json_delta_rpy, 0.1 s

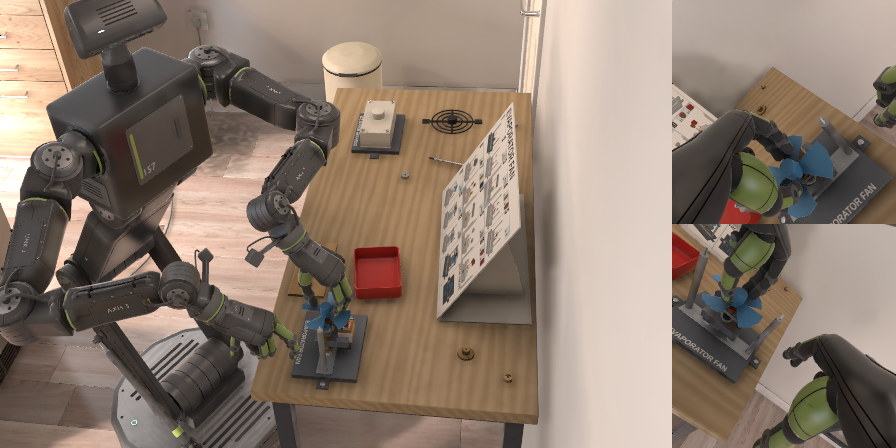R 543 -214 981, 8 5 -100, 84 54 9, 96, tips 15 -11 123, 22 103 125, 6 100 126, -10 40 66, -22 39 60. L 568 -63 985, 2 -2 -100, -97 -23 -1, 32, tips 14 -23 124, 24 -70 125, 6 -70 126, -10 -40 66, -22 -39 60. Base. Camera 1350 -926 2193, -49 58 -65, 80 60 -7

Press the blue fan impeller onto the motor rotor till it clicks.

{}
